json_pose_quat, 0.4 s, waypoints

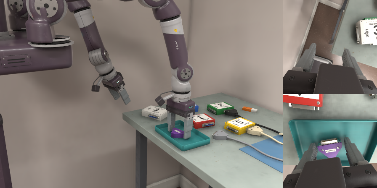R 458 -322 19, 1 0 -100, 16 -99 0, 68. L 384 -9 61, 47 6 -88, 16 -99 1, 66. Camera -143 -1059 471, 49 82 -31, 86 -51 1
{"right": {"position": [0.458, -0.322, 0.019], "rotation": [0.002, 0.997, 0.080, 0.003], "gripper": 0.068}, "left": {"position": [0.384, -0.009, 0.061], "rotation": [0.013, -0.966, -0.078, -0.244], "gripper": 0.066}}

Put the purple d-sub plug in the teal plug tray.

{"right": {"position": [0.457, -0.321, 0.044]}}
